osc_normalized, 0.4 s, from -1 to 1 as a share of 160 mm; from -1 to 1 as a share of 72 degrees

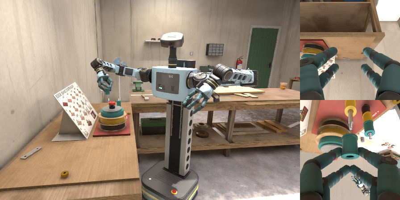R 393 -317 1066, 9 66 -75, -99 14 0, 23, tips 19 -19 130, 19 20 131, -19 6 127, -19 -6 126. L 434 334 1068, 47 -47 -75, 71 70 0, 46, tips 19 31 131, 19 -31 131, -19 -31 131, -19 31 131. Base. Camera 1209 685 1322, -77 -59 -26, -61 79 2

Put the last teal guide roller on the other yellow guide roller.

[-0.003, 0.015, -0.031, 0.000, 0.000, 0.010, 0.86, 0.000, 0.000, 0.000, 0.000, 0.000, 0.000, 0.000, 0.000, 0.000, 0.000, 0.000, 0.000, 0.000, 0.000, 0.000, 0.000, 0.000, 0.000, 0.18, 0.000, 0.000, 0.000, 0.000, 0.000, 0.000, 0.000, 0.000, 0.000, 0.000, 0.000, 0.000, 0.000, 0.000, 0.000]
